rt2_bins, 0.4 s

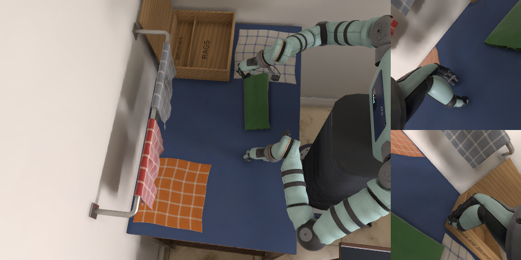R 519 -193 133, 13 0 -99, 99 -1 13, 0, tips 11 33 103, 18 40 105, 3 40 105. L 447 96 14, -1 -1 -100, -100 0 1, 40, tips 13 -13 104, 18 -65 105, 3 -66 105. Base. Camera 506 538 1364, 13 -37 -92, -99 -12 -9

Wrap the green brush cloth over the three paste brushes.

0 128 128 128 128 128 128 255 128 128 128 128 128 128 128 128 128 122 112 142 128 128 128 160 128 123 128 128 131 128 128 130 128 128 128 128
